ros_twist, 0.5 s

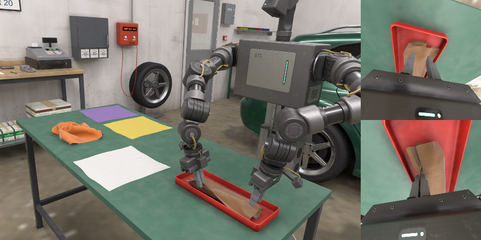R 576 30 844, -17 21 -96, -98 1 17, 2. L 546 242 869, 0 -24 -97, 100 -1 0, 29. Base. Camera 1288 619 1389, -67 -67 -31, -72 69 5

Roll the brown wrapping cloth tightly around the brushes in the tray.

right_twist: {linear: {x: 0.000, y: 0.000, z: 0.000}, angular: {x: 0.00, y: 0.00, z: 0.00}}
right_gripper: {position: 0.018}
left_twist: {linear: {x: -0.006, y: -0.001, z: -0.006}, angular: {x: 0.05, y: 0.00, z: 0.00}}
left_gripper: {position: 0.046}
cmd_vel: {linear: {x: 0.000, y: 0.000}, angular: {z: 0.000}}
